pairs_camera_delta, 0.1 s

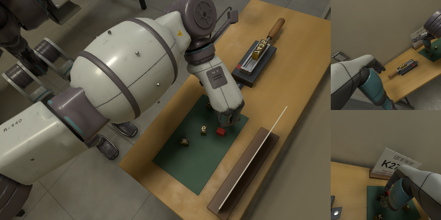R 148 9 566, 19 48 86, 35 78 -52, 10, tips 21 37 153, 23 79 155, 9 54 87. L 176 -428 565, 18 46 87, -76 -50 41, 119, tips 21 14 152, 30 -128 154, 6 -130 154. Camera 582, -18 -46 -87

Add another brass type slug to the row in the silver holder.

R: position x=-3 y=-2 z=-7 rotation rx=-2.3 ry=-7.4 rz=-14.2 grip=+3 thumb thumb_x=+0 thumb_y=-2 thumb_z=+0 index index_x=-1 index_y=+2 index_z=+0 middle middle_x=+0 middle_y=+0 middle_z=+3 | L: position x=+0 y=+0 z=-1 thumb thumb_x=+0 thumb_y=+0 thumb_z=+0 index index_x=+0 index_y=-1 index_z=+0
